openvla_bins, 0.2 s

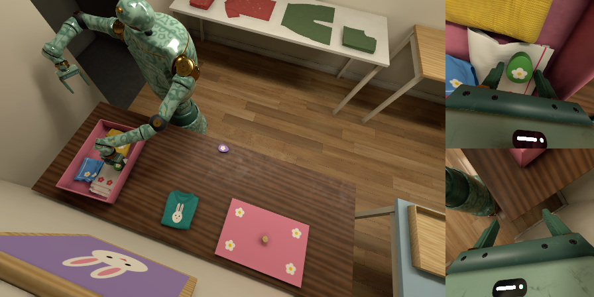R -884 -378 1178, 23 71 67, -64 63 -44, 90. L -620 98 1131, -10 55 83, 96 26 -6, 64. Base. Camera 1124, 5 -42 -90

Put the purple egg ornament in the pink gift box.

128 128 128 128 128 128 210 128 126 124 128 128 128 148 128 128 128
